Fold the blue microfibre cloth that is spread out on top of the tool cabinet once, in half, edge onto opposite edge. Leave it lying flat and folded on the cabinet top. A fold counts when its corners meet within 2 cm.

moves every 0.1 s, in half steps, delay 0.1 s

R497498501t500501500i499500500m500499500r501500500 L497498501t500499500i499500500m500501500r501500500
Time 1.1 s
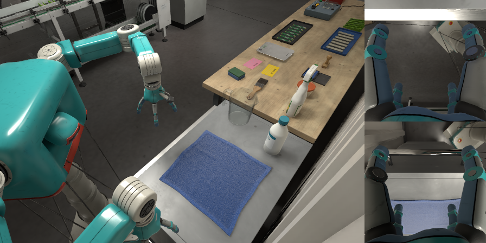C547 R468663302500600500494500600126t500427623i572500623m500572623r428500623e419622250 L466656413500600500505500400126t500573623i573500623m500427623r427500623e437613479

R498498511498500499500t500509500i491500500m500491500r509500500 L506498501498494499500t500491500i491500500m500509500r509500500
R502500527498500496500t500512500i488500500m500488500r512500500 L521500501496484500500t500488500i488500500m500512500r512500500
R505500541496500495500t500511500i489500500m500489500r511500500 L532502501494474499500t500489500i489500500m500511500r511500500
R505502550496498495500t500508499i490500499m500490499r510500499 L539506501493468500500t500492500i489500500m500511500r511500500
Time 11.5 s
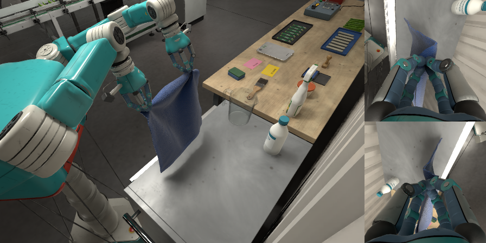C547 R466615372531594488475521594001t500497624i507500620m500512623r495500627e434570308 L499615422538590479591467525004t500507624i508500624m500490623r492500625e433595482

R552570466494510501500 L552572466497500489500
R563562459494508501500 L560564457497500489500
R573550451497506501500 L570550451497498486500
R577538447 L576542448496498483500
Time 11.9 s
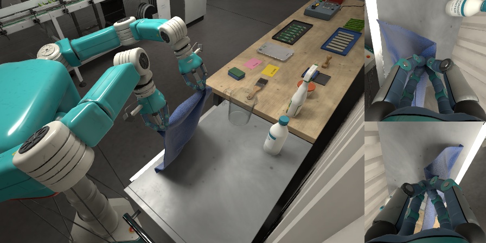C547 R479629365529594482481524595001t500497624i506500620m500512623r495500627e439578306 L511629414544587478588461526004t500507624i508500624m500490623r492500625e437604476

R579534445 L579538448496500483500
R575542450 L574546449495500481500
R569556453 L566558454495498481500
R557570460 L558574463495498481500
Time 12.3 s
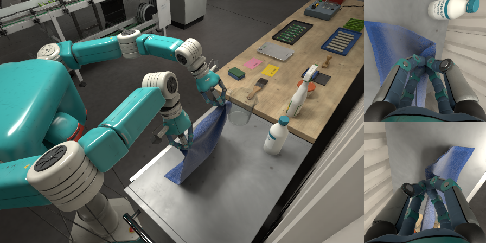C547 R496639353528594482482524595001t500497624i506500620m500512623r495500627e442586302 L529640403555580475583451528004t500507624i508500624m500491623r492500625e442610461

R549578467 L549580467495498481500
R541586471 L541588471496498483500t500474480
R530588478 L529590480
R499588497 L498588499501500503500
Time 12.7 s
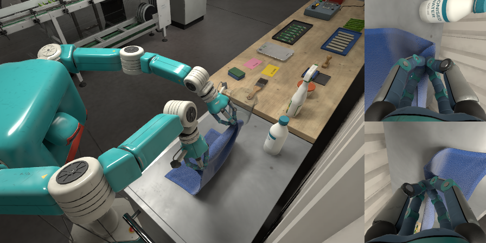C547 R507657347528594482482524595001t500497624i506500620m500512623r495500627e446597300 L540659396564572474576443531004t500507624i508500624m500491623r492500625e443620449

R466582521 L468576518503502514500
R441560539 L445552536506502525500
R432536545 L433530543507500530500
R440516536 L442510537507502528500
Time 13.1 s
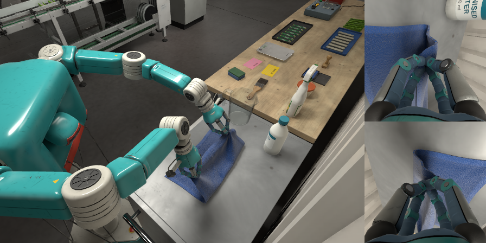C547 R500673351529594482481524595001t500497624i506500620m500512623r495500627e448605301 L532674401554581476583453528004t500507624i508500624m500491623r492500625e442628451

R454506526 L455502527505502522500
R474500515 L474498515504500512500
hold
hold
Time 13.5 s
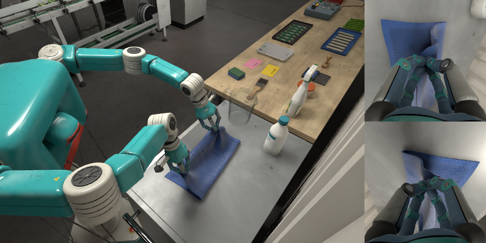C547 R492675356529594482482524595001t500497624i506500620m500512623r495500627e448605302 L524675406543588479589463526004t500507624i508500624m500491623r492500625e442627459

hold
hold
hold
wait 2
R497496501 L498496499499500502500
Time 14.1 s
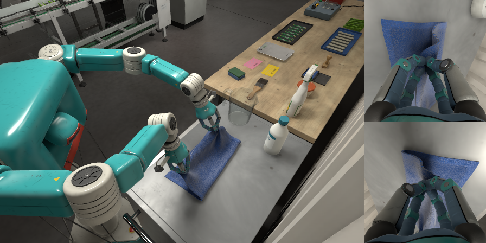C547 R492675356529594482481524595001t500497624i506500620m500512623r495500627e448605302 L525675406543588479589463526004t500507624i508500624m500491623r492500625e442627459

R501492498 L506494494499500494500
R509488494 L517490484494500482500
R515482491499502502500 L528486477493500472500
R519480488 L535482477492500467500
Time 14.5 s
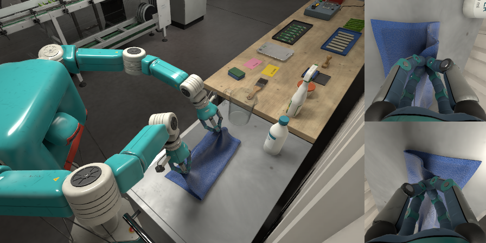C547 R494674355529594482482524595001t500497624i506500620m500512623r495500627e448604302 L527674403550583477586456527004t500507624i508500624m500491623r492500625e442628459

R522476490498502499500 L539476475492500467500
R526472488498504499500 L542474474493502465500
R528476485500506500500 L549480469493502465500
R533486481500506500500 L555494464495502466500
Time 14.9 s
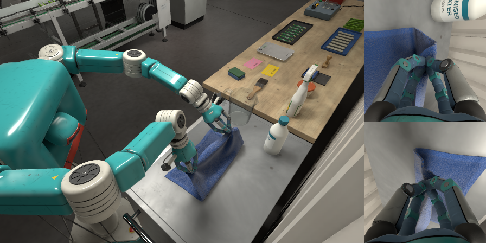C547 R499669353528594480484525596001t500497624i506500620m500512623r495500627e448603303 L537669398569567472572438529004t500507624i508500624m500491623r492500625e442629457

R523506486500506500500 L537514474499504478500
R499530502501508498500 L503536499506506499500
R476538520501508498500 L472542527509506515500
R460532534501506498500 L452528543510506525500
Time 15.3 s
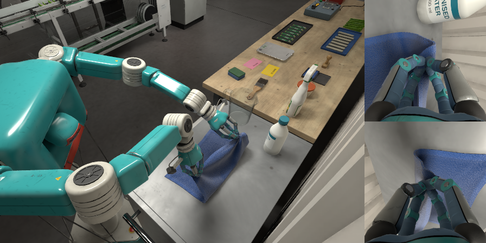C547 R502673352527594479489524596001t500497624i506500620m500512623r495500627e448605304 L543674395573561471568431526004t500507624i508500624m500491623r492500625e442633447

R451524538501506498500 L445516548511506532500
R447520540 L444510545510506534500
R445522544500504500500 L445516544510506534500
R447530545 L446524546510504534500
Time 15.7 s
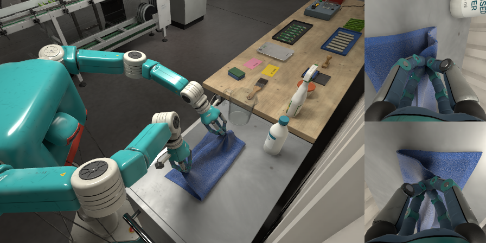C547 R492679360527594479493524597001t500497624i506500620m500512623r495500627e449608307 L531679404556578473583447518003t500507624i508500624m500491623r492500625e441632459

R451546541 L451538541510504534500
R458562533 L458554533508504536500
R469560523 L470554522507502530500
R480542513 L483538513504502521500
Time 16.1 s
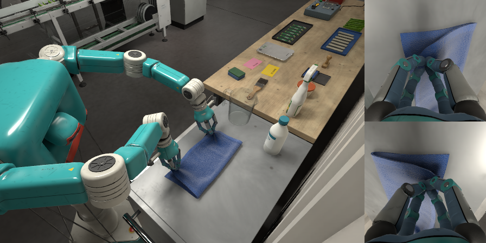C547 R483690368527594478494524597001t500497624i506500620m500512623r495500627e450613314 L521690413533591477594469513003t500507624i508500624m500491623r492500625e441633462

R490522505 L491520506503502511500
R494508501
R497500501 L497500501
hold
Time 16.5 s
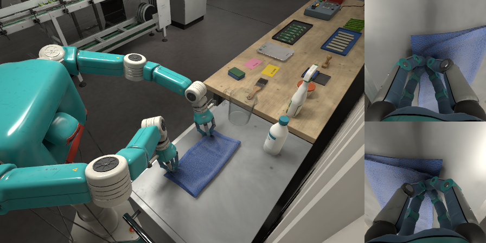C547 R481695369527594479494524597001t500497624i506500620m500512623r495500627e450617316 L519694414526594478596476512003t500507624i508500624m500491623r492500625e441635458

hold
hold
R499498497t500521483i478500482m500470477r535500470 L502498501t500478483i469500475m500530476r532500472
R500496493t500503494i495500494m500488490r515500487 L504498500t500495493i489500490m500511490r513500488
R499496490t500480500i517500502m500511499r488500496 L507496500t500515499i514500499m500487499r487500497
